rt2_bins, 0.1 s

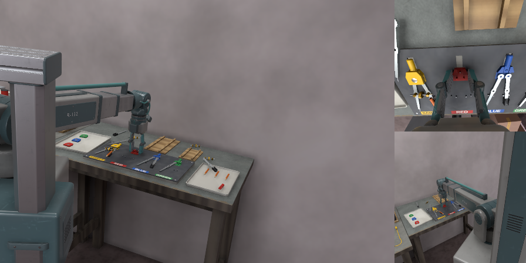R 618 -311 32, 1 0 -100, -43 -90 0, 33. Base. Camera -797 -334 607, 94 -16 -31, -12 -98 13

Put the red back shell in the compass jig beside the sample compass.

0 128 128 128 128 128 128 180 128 128 128
